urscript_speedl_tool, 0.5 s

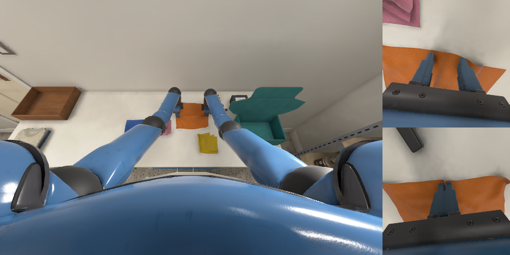R 118 829 535, 0 100 0, 0 0 -100, 2. L -102 825 543, 0 100 0, 0 0 100, 45. Base. Head 0 63. Camera 842, 0 89 46, 100 0 0

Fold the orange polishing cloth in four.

speedl(in_tool([0.000, 0.000, 0.000, 0.00, 0.00, 0.00]), a=5) # right
rq_move(255) # right
speedl(in_tool([0.000, 0.000, 0.012, 0.00, 0.00, 0.00]), a=5) # left
rq_move(141) # left
set_base([0.000, 0.000, 0.000])
set_head([0.00, 0.00])
